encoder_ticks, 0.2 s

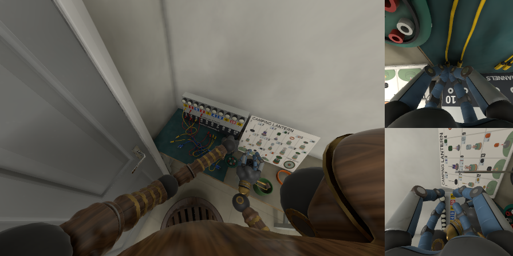R joints -18 -54 5 125 -101 -53 -21, 354 -430 217, 80 -59 0, 42 57 -71, 36, tips 0 -28 179, 27 0 179, 0 28 179, -27 0 179. L joints -39 26 -31 67 -3 -57 -17, 537 -408 26, 42 -40 -82, 7 91 -41, 0, tips 0 9 180, 12 -4 181, 0 -9 179, -9 0 180. Torso joints 511. Base. Head -10 54. Camera 103 -17 946, 57 -10 -81, -18 -98 0
1843,1434,2101,3470,901,1446,1806,36,0,-28,179,27,0,179,0,28,179,-27,0,179,1610,2345,1697,2805,2019,1400,1852,0,0,9,180,12,-4,181,0,-9,179,-9,0,180,511,0,0,2048,1929,2666

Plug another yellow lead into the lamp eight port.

1843,1433,2101,3470,901,1445,1806,36,0,-27,179,27,0,179,0,28,179,-27,0,179,1614,2341,1697,2822,2019,1388,1849,0,0,-21,158,-31,0,146,0,30,146,33,0,146,511,0,0,2048,1929,2665
